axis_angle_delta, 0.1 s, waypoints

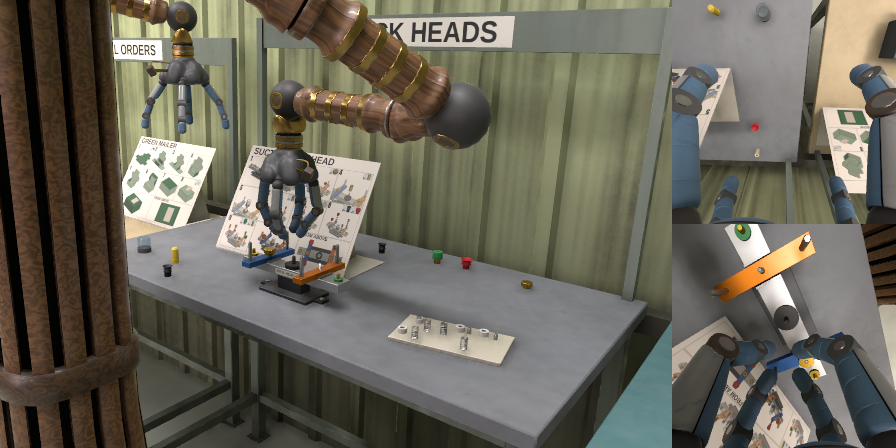R 439 -44 137, 1 0 -100, -32 95 0, 35, tips 0 -27 179, 27 0 178, 1 27 178, -27 1 178. L 566 471 318, 0 0 -100, -73 68 0, 195, tips 0 110 179, 110 0 179, 0 -109 179, -110 0 179. Base. Camera -524 -940 507, 76 60 -26, 63 -78 3

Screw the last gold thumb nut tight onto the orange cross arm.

right position: 3.9 -6.6 1.1; rotation: -0.58 0.82 -0.06 0.2; gripper: 3.6; thumb: 0.0 0.0 0.1; index: 0.1 0.1 0.0; middle: -0.1 0.1 0.1; ring: 0.0 -0.1 0.0
left position: 0.0 0.0 0.0; rotation: 0.04 -0.94 -0.35 0.1; thumb: 0.0 0.0 0.0; index: 0.0 0.0 0.0; middle: 0.0 0.0 0.0
base: 0.0 0.0 0.0
